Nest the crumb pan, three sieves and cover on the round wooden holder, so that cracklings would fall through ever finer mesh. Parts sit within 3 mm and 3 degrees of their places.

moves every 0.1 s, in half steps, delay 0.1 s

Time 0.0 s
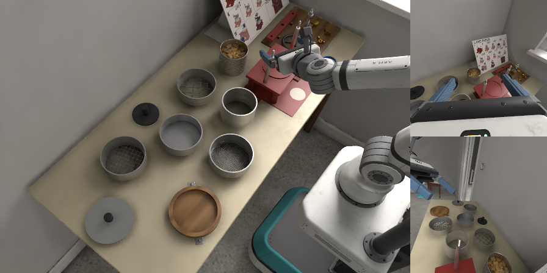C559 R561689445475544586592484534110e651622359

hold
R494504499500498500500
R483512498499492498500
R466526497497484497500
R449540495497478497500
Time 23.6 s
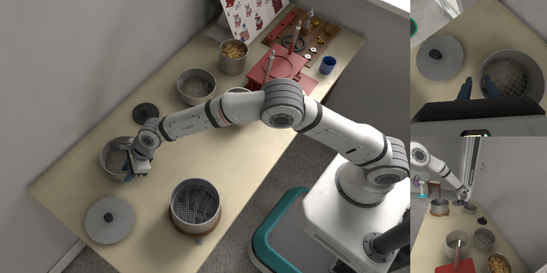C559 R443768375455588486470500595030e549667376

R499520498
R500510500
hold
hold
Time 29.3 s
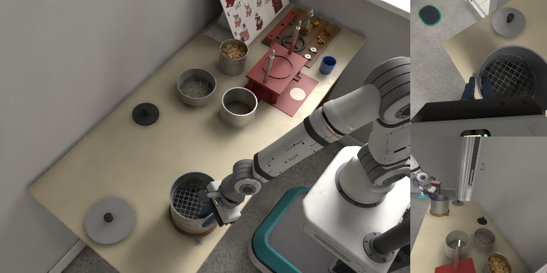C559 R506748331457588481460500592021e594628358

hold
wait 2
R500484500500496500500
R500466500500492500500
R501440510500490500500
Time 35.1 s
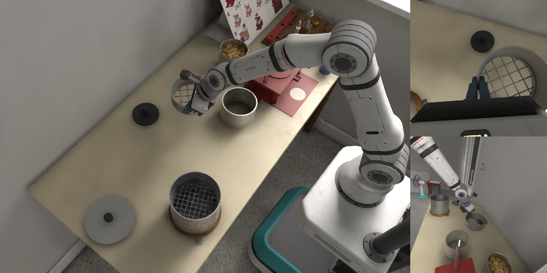C559 R491750426454588509518500598004e582638393

R507454393500476500500
R507454393500474500500
R510456393499474498500
R513456393499474498500
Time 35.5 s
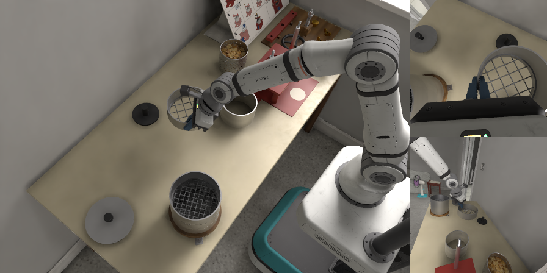C559 R492741403453588500501500600004e589631383

R517456392500474500500
R519458391500472500500
R521460391500472500500
R523462393500472500500
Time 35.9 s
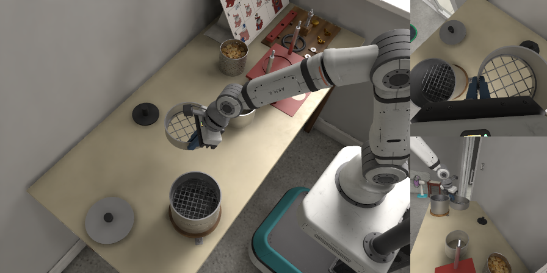C559 R496732381454588491482500598004e597627374

R527464392500472500500
R530468392500470500500
R531472391500470500500
R531478391500472500500
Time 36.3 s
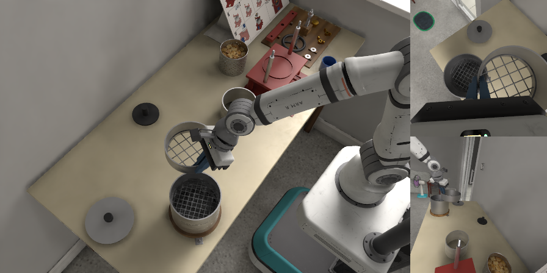C559 R501725358457589482462500593004e605624369

R530492392500474500500
R526508397500480500500
R517526421
R507538450
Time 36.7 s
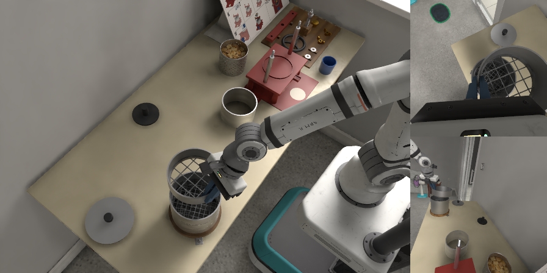C559 R507725336461589476448500585004e609623364

R501536476498502501500
R498524491498504501500
R499512498
R500510500
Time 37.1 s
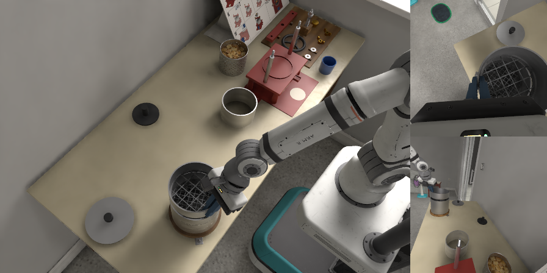C559 R508731331460588476449501586004e605624362

hold
R500502500503502500500
hold
hold
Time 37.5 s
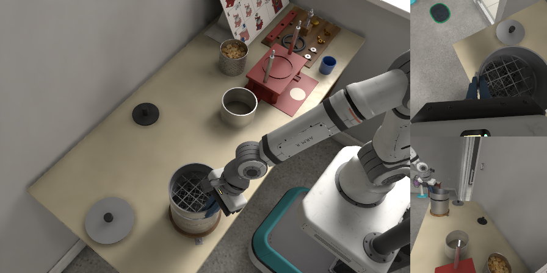C559 R508732331460589477450500587004e604624361

hold
R500502503
R500508503
R498510501501502502500
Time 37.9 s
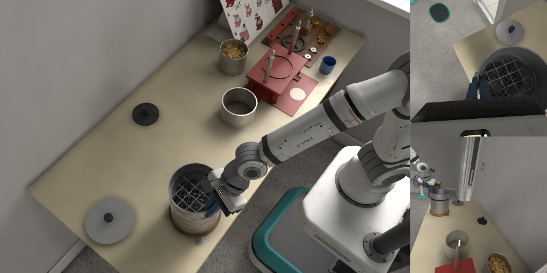C559 R507733331460589477450500587004e604624361

R498510501
R499508498501502502500
R500508500500502500500
R499508498500502500500
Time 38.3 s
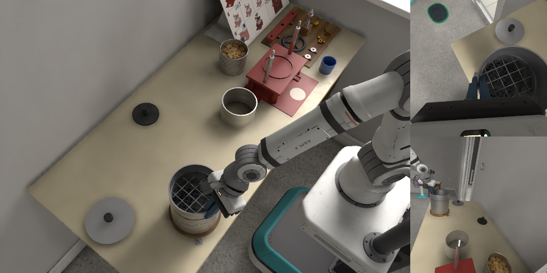C559 R507735331459588477451500587004e603625361

R500506500
R500504500
hold
hold
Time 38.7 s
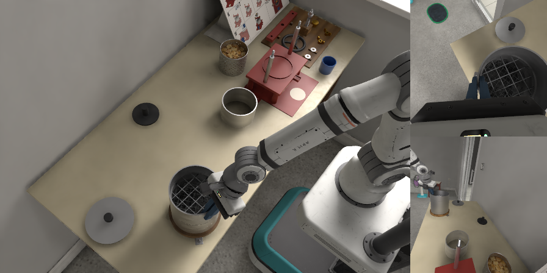C559 R507737331459588478452500588004e602625361

hold
R500500500500502500521
hold
R500500500500500500500
hold
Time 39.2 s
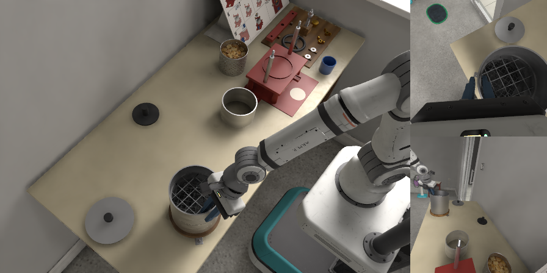C559 R507737331459588478452500588020e601625361

hold
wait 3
R502486499500496500500
R502468499500492500500
R496446501500488500500
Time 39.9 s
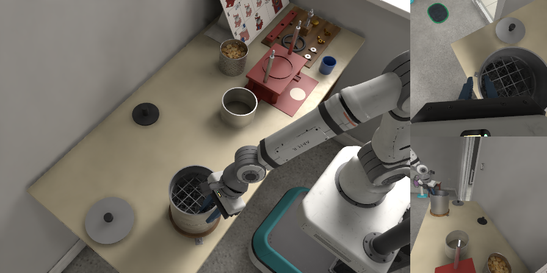C559 R507735331459588477450500587025e602625361

R486432502502484499500
R454438504502484499500
R423454507500488500504
R402484511499494498500
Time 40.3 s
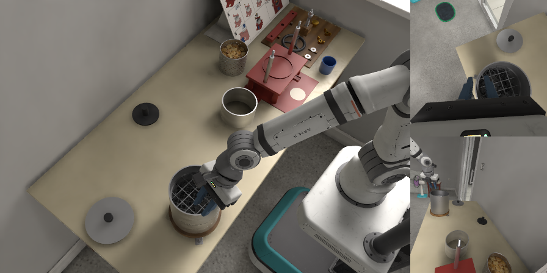C559 R501722332462589473442500581025e604624362

R397508513500498500507
R397524513502500499500
R398532512500502500507
R400538511500502500500
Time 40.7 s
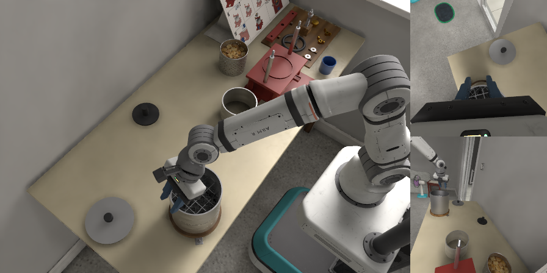C559 R480724334464589473440500580039e587631362

R401540512501502502506
R401544512
R404548512500500500505
R407552510500498500500
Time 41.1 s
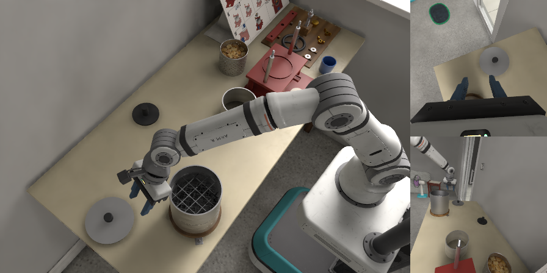C559 R459733337464590474441500581052e569644361

R410556510501496502500
R414560509
R420566510500498500500
R434570508
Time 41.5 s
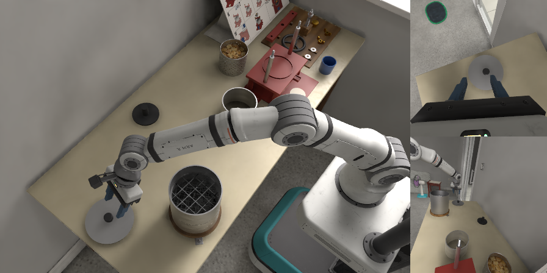C559 R441745339465590473439500579053e552662362

R453570506
R473554502500502503500
R487538500501504502500
R496518501
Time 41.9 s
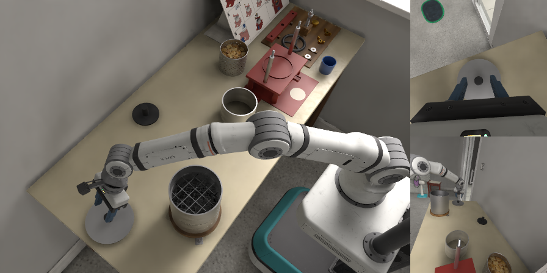C559 R432758340465590473439500580053e542679362

hold
hold
hold
R502510499498502501500
R503524497498504501500
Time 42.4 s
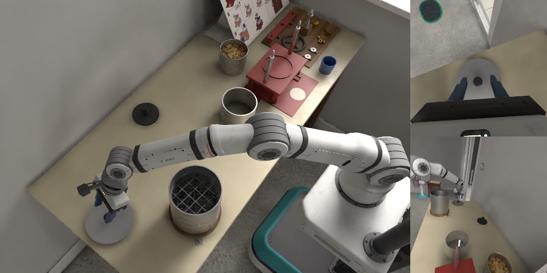C559 R432760340465590474440500580053e541680362

R505540496500506500500
R503548495500506500500
R500544497500506500500
R500534500500504500460
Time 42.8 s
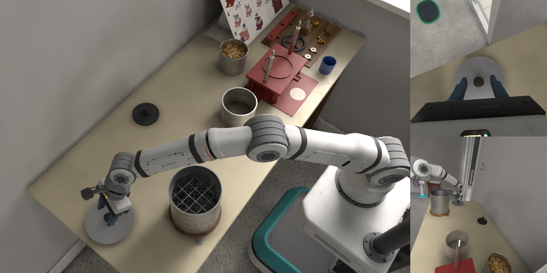C559 R432767339464590475443500582053e541682361

R500524500500504500460
R500518500500502500460
R500512500500502500460
R501504502500500500461
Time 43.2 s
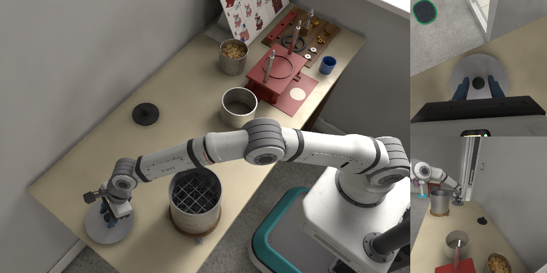C559 R432773339463590476445500584039e540684361

hold
hold
R500500500
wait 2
R502486499
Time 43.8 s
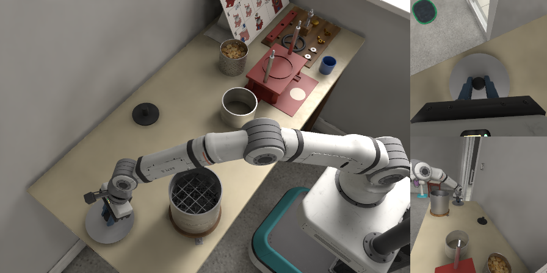C559 R432774340463590476445500584026e540685361

R502470499500498500500
R502442499500494500500
R504420502500490500500
R510402502500490500500
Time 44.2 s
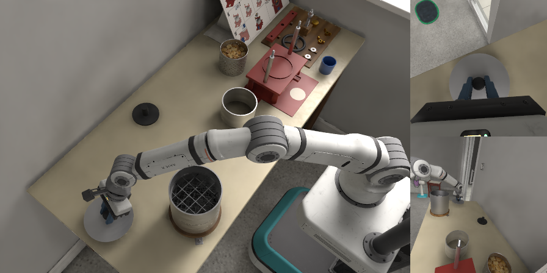C559 R432766339464590475443500582026e541682361

R514396501500490500500
R523394502500492500500
R531396503500492500500
R542398504
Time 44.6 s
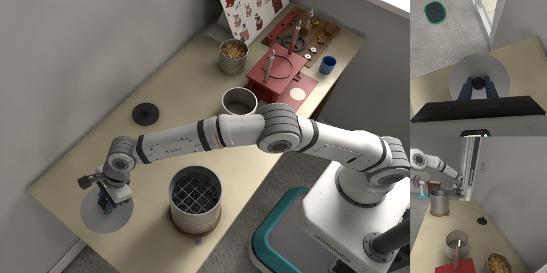C559 R436745340465590473438500578026e546671362

R552404506
R565414509
R579424510500502500500
R590442511500506500500
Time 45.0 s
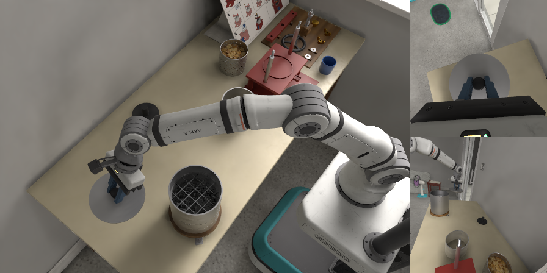C559 R448726341465590472437500577026e557655364

R598458512500510497500
R603474511500510497500
R605482511502510499500
R607490513500512500500
